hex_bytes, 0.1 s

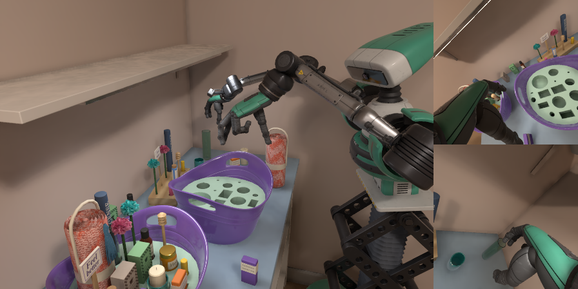R -24 433 1407, -10 98 16, -56 -19 81, 59, tips 15 10 124, 24 84 125, 7 84 125, -10 40 66, -21 39 60. L 69 305 796, 0 100 0, 99 0 -15, 96, tips 15 12 123, 24 -105 124, 6 -106 125, -10 -40 66, -22 -39 60. Base. Camera 684, -1 37 93, 100 2 0

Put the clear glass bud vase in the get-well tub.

7C28DC8BA8087E882761E800800800800800800800800800800800800800800800800800800800800800000800800800800800800800800800800800800800800800800800800
